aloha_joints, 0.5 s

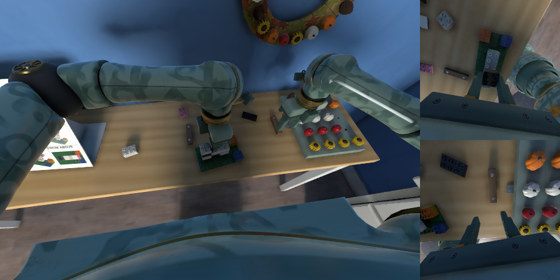R joints 48 62 -44 120 110 -121 81, 421 -313 92, 0 0 -100, 15 -99 0, 46. L joints 91 5 -91 105 115 -110 54, 378 -52 127, 0 0 -100, -99 -14 0, 30. Torso joints 254. Base. Camera 166 -9 529, 47 -6 -88, -13 -99 0
[1.593, 0.080, -1.590, 1.824, 2.015, -1.922, 0.936, 0.28, 0.835, 1.074, -0.769, 2.102, 1.918, -2.112, 1.405, 0.42, 0.254, 0.000, 0.000, 0.000]

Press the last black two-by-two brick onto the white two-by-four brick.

[1.576, 0.077, -1.598, 1.813, 1.991, -1.911, 0.934, 0.00, 0.835, 1.074, -0.769, 2.102, 1.918, -2.112, 1.405, 0.42, 0.254, 0.000, 0.000, 0.000]
